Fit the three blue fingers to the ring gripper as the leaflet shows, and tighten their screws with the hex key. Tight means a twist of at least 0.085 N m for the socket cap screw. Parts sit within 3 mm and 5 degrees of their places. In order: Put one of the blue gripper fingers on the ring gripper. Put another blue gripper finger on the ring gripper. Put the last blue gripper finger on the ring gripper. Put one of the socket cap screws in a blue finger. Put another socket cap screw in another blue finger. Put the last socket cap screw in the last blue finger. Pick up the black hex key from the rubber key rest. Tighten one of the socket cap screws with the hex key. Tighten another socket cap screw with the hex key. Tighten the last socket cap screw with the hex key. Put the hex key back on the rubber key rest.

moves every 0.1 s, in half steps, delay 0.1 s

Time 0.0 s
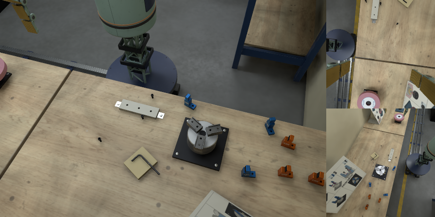C558 R391626377500600500468500405176e420455451

hold
R510494500500508500500
R527486500500522500460
R549494501500540500460
R572514499500556500460
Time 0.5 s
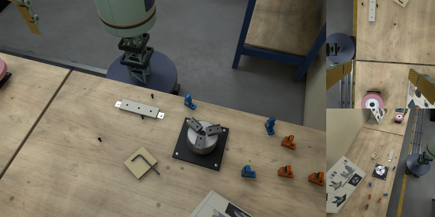C558 R396624377500600500453500411153e423453453

R582530498500564500460
R586534498500568500460
R586532500500568498460
R586534499499568496460
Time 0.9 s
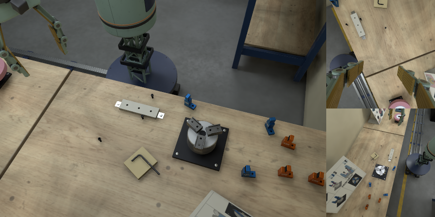C558 R413631376499600500417499444095e432454448

R586532498498568498460
R586530500498568498460
R586532498499568496463
R584532498499570496500
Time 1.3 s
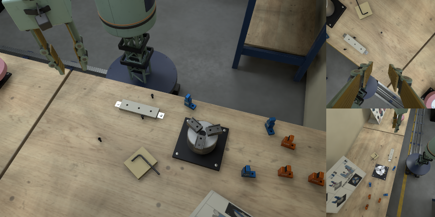C558 R431638376498600500400498490038e441456443

R584534498499570496500
R588532501499570496500
R586532500499568496500
R586532498499568496500
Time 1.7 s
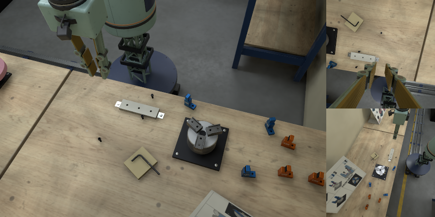C558 R449644376499600500408499540029e450460438

R586534498499568496500
R586532498498570498500
R586532498498570498500
R586532498499568496500
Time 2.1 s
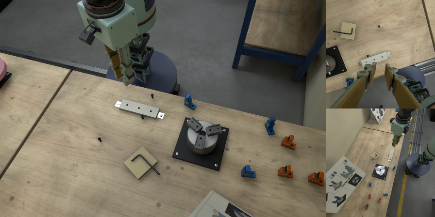C558 R467652375498600500440499580029e462464432

R584532498499568496500
R584532498499568496500
R588534499499570496500
R586532500499570496500
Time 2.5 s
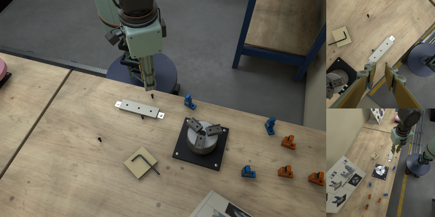C558 R485658375498600500485500599029e474469428

R586532498499568496500
R587532497499568496500
R582532498498566498500
R578530499498564498500
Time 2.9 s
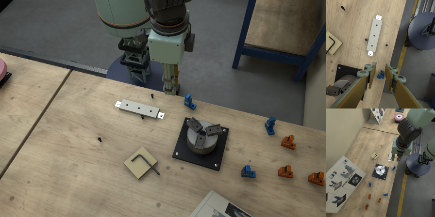C558 R503665374498600500534500594029e487475424

R566524500499552496500
R549518499499538496500
R529510498499524496500
hold
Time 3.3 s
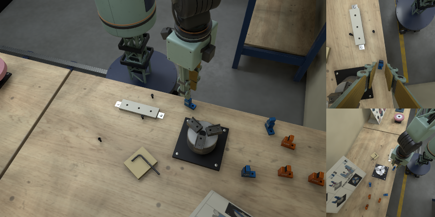C558 R514669374499600500561501579029e494479423

hold
hold
hold
R491522502500496500500
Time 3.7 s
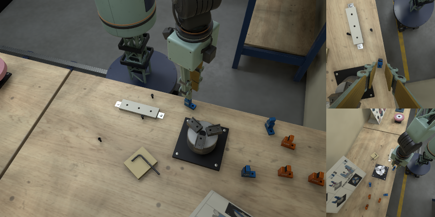C558 R514669374500600500561500579029e494479423

R487542503500494500500
R489556502
R496550501
R498544502
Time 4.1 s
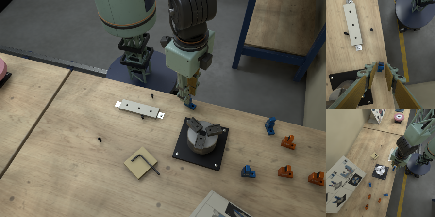C558 R512679375500600500559500581029e495485417

R498538500
R500522500
R500508500
hold
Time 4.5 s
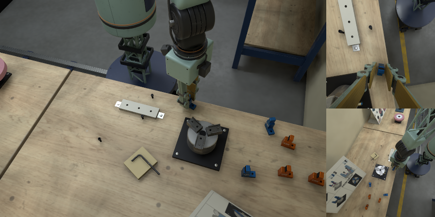C558 R512684375500600500559500581029e496489414

R500500500500500500479
R500500500
hold
hold
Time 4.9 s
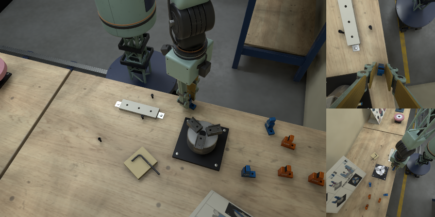C558 R512684375500600500559500581019e496489414

hold
hold
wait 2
R500466500
R500430498
